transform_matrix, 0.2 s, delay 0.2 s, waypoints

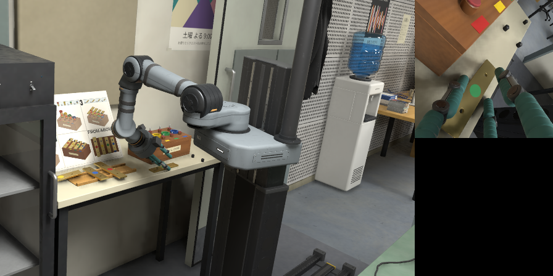R 100 -345 28, -75 -22 -62, -60 -17 78, 51. Base. Camera 944 1162 690, -54 -79 -30, -84 53 12
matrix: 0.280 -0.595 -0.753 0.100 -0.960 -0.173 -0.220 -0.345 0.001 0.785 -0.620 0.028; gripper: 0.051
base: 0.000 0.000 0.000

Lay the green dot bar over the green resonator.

matrix: 0.291 -0.600 -0.745 0.100 -0.957 -0.180 -0.228 -0.345 0.003 0.779 -0.627 0.023; gripper: 0.037
base: 0.000 0.000 0.001
